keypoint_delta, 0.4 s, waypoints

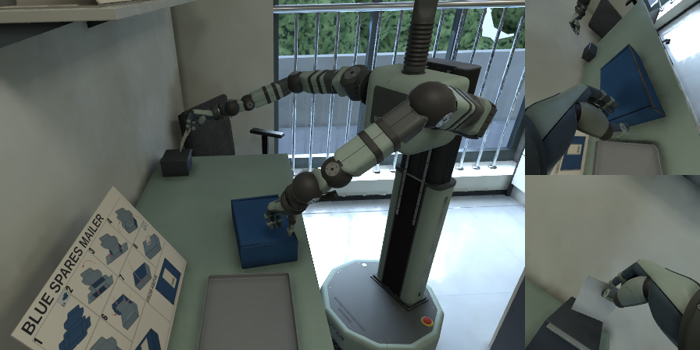R -314 503 1326, -59 72 -36, -77 -64 -2, 0, tips 13 35 103, 14 44 105, 5 38 53, -8 36 47. L 44 559 725, 0 100 0, 58 0 -82, 30, tips 12 -18 105, 17 -60 105, 3 -61 106, -10 -61 102. Base. Camera 693, -1 48 88, 100 2 0

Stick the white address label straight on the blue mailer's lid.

R500501501t502506498i501493497m500500500r500500500 L500500501502499497497499504t500500500i500500500m500500500r500500500 B507519472
